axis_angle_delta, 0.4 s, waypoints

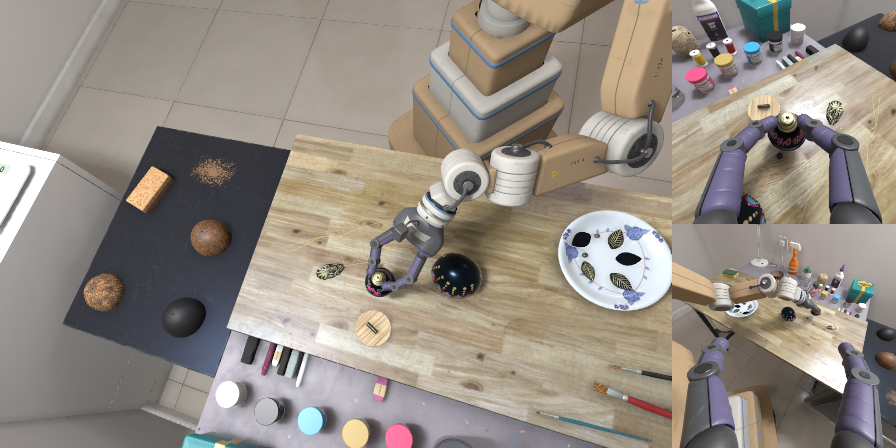R 297 68 361, 24 82 -52, 96 -27 2, 126, tips 0 -74 146, 0 74 147. L 575 412 89, 77 18 -61, 22 -97 0, 21, tips 0 23 149, 0 -15 149. Camera 619 589 839, -2 -38 -92, -87 47 -17

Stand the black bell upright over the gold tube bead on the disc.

right position: -0.1 0.0 0.0
left position: 4.7 4.9 -0.8; rotation: 0.07 -0.11 0.99 3.7; gripper: 0.7; thumb: 0.0 -0.7 -0.2; index: 0.0 1.0 -0.4
